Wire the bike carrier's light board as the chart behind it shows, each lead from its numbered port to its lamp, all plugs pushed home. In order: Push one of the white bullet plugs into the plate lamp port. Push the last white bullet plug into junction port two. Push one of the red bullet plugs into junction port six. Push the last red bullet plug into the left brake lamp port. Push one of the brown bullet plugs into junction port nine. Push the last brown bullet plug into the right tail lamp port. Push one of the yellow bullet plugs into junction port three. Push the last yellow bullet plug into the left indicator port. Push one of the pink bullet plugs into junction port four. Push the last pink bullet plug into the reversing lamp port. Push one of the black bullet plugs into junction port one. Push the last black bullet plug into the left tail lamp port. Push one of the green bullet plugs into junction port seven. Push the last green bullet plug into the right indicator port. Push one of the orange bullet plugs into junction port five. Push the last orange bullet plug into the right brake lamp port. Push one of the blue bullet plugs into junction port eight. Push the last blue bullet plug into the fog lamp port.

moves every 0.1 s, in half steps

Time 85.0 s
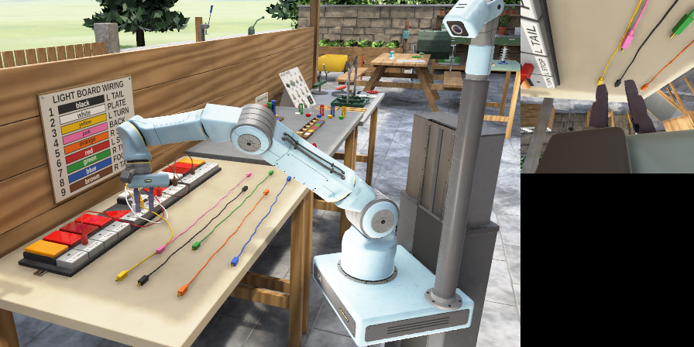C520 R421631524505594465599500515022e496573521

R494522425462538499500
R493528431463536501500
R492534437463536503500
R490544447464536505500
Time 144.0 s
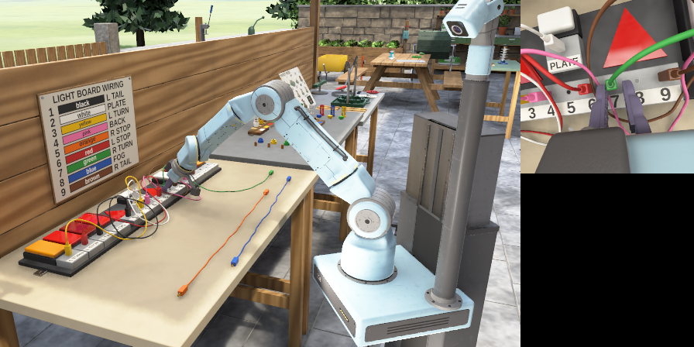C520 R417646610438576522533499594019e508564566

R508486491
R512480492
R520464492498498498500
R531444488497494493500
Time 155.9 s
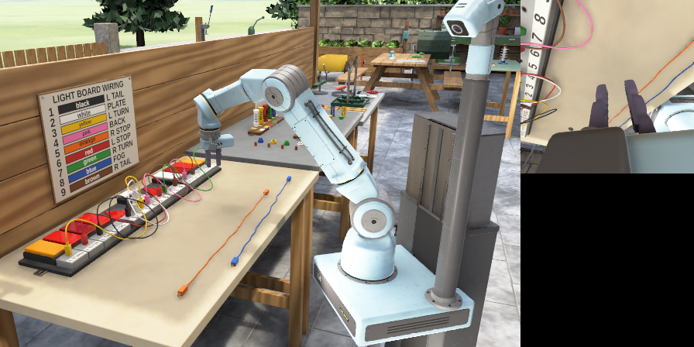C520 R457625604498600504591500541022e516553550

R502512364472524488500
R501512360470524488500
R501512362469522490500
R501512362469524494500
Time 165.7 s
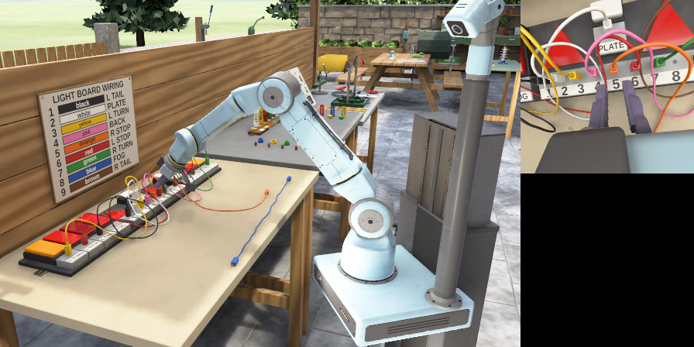C520 R417635591442579517528500596021e513556556

R541438490494466470500e534478513
R552448496494462466500
R562466504496462467500
R571482510498462467500
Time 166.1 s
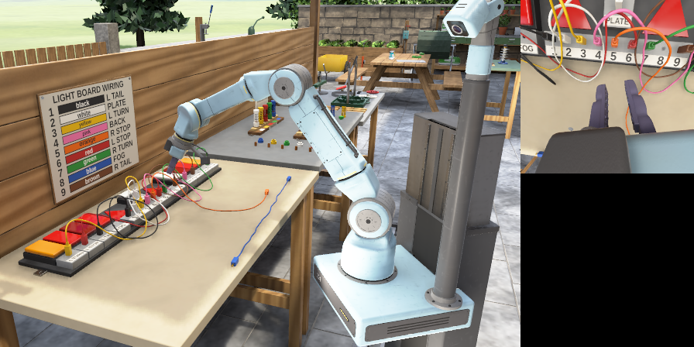C520 R428624590459591502502499600022e520552559

R578494517501460465500
R582504520503460464500
R583510522505460464500
R583514524509460465500
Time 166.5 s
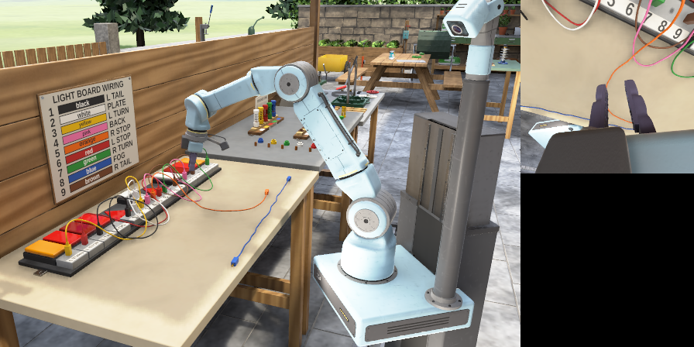C520 R446624594484599496472499596022e524550562

R581514526512460468500
R581516526514460468500
R584516529516460469500
R580514528518460469500
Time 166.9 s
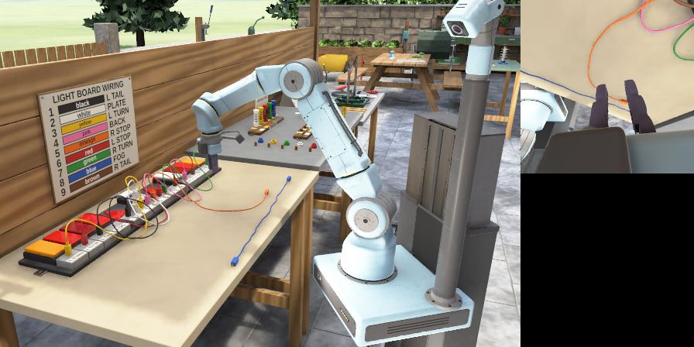C520 R463627600507600506445499584022e527548562

R580514528520460471500
R578516528521462474500
R578514530525460476500
R576514529527460477500
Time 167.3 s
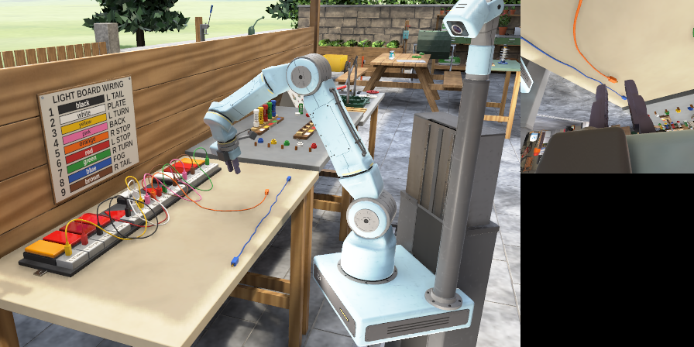C520 R481630607522594527423500563022e532545558

R572516530529462479500
R571520532530460481500
R567524532529460485500
R561530530531462488500
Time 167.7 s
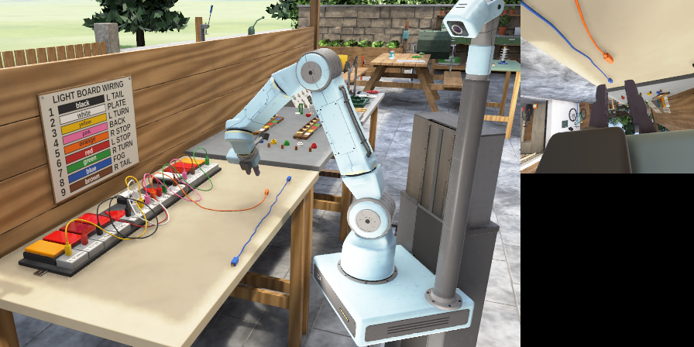C520 R496635614522581554408500538022e538541554

R548540528531464490500
R528546524526468493500
R516548522522474494500e454520495
R509542516515482497500e452522497
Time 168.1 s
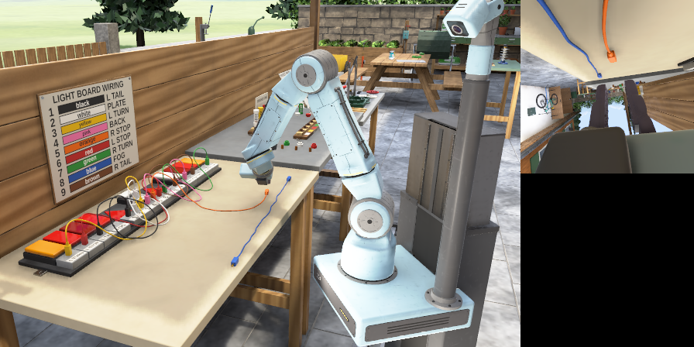C520 R503644620511568573401500515022e533543552

R502532509511488498500
R501516506
R500506502502498500500
hold
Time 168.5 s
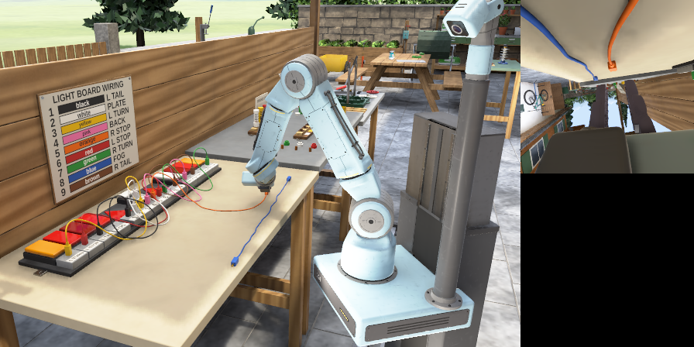C520 R504649621507564576400500510022e528546552

hold
R500506508
R502514519
R502522529
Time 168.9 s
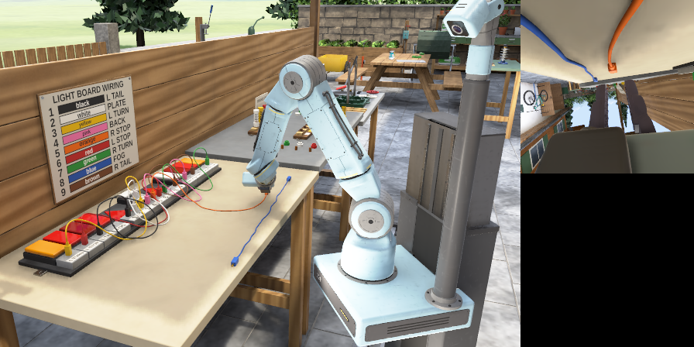C520 R504650623507564576400500510022e526547554

R504524533
R504524531
R503522527
R502516519
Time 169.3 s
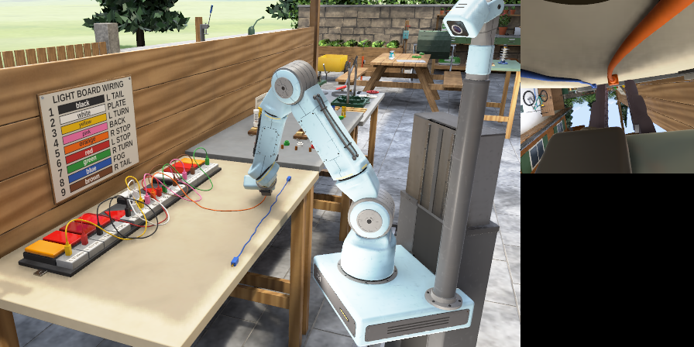C520 R504655630508564576400500510022e521551559

R500508510500500500478
R497502504
R494500501
R496500501
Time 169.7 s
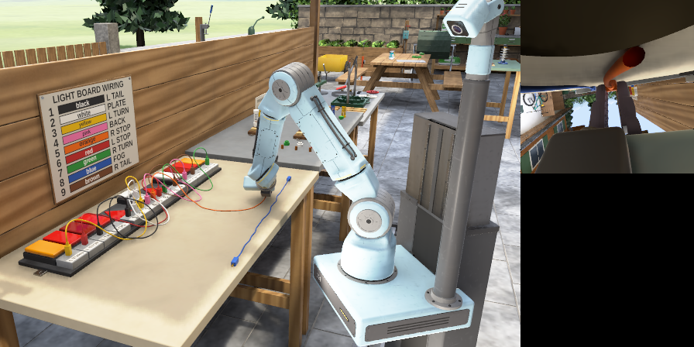C520 R504657631508564576400500510012e520552560

hold
hold
hold
hold
R500488500498504502500
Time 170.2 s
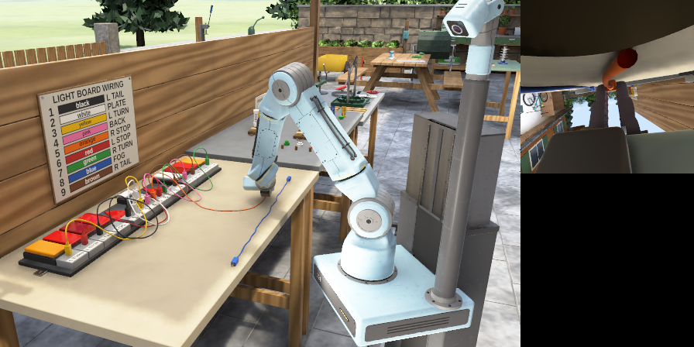C520 R504657631508564576400500510012e520552560

R498474500494508501500
R496464501487516502500e535478499
R495462503483522503500e544478513
R493462505481524504500e546480523
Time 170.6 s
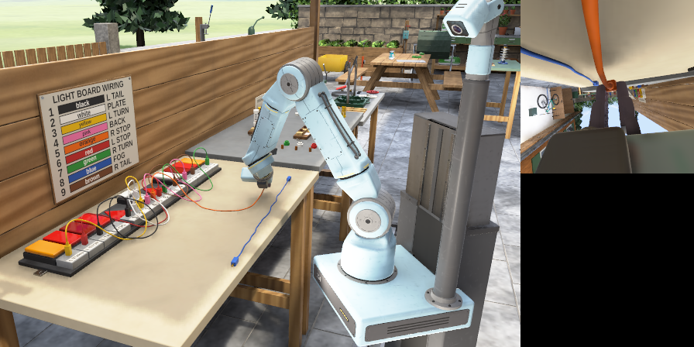C520 R503650632515570570402500521012e527548560

R484460509476530508500e541488532
R473460515471536511500e528498536
R466464520471538513500
R459468523471540515500
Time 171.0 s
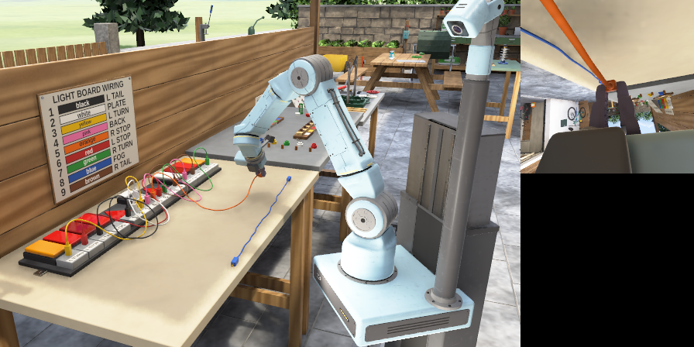C520 R498641634524583550411499545012e533547567

R452470525472542519500
R450472527473542521500
R450476527475540522500
R450476529477540524500
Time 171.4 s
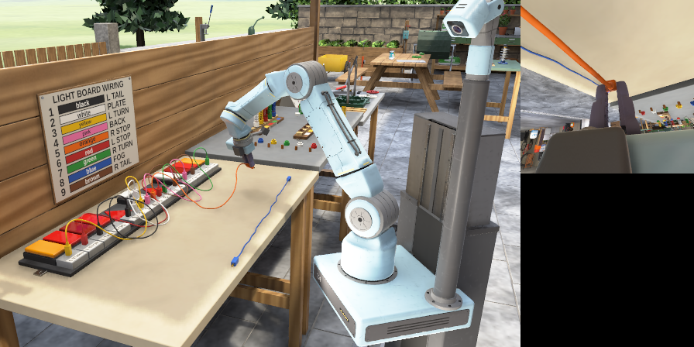C520 R487634640522595523429499570012e530553578

R447478530479540524500
R445480532480542527500
R442484534484540529500
R442484536486540530500
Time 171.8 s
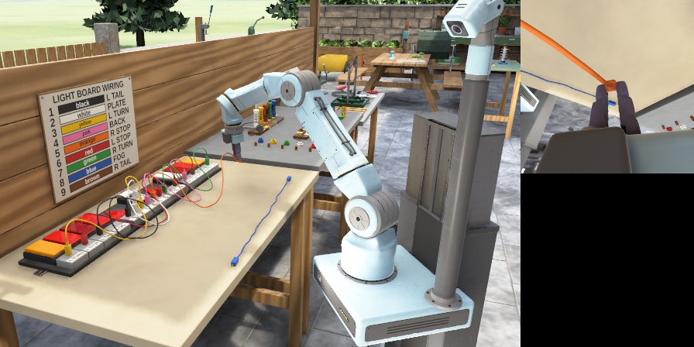C520 R476630646507600504453500588012e527560588

R442488537488542530500
R442492537492540531500
R442492537493540533500
R440496537495542534500
